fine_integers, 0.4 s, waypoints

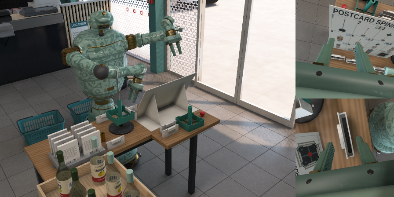R 405 13 859, 0 -41 -91, -100 0 -1, 45. L 520 319 1141, 46 0 -89, 0 -100 0, 42. Base. Camera 1893 -959 1772, -71 53 -46, 61 79 -3
40451,1328,85901,19842,-19945,4320,4547,52039,31935,114124,-30464,-27,-7513,4188,0,0,0

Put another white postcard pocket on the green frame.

40413,1360,78728,19836,-20032,4283,4547,52027,31902,114103,-30464,-24,-7510,4188,-1,3,1
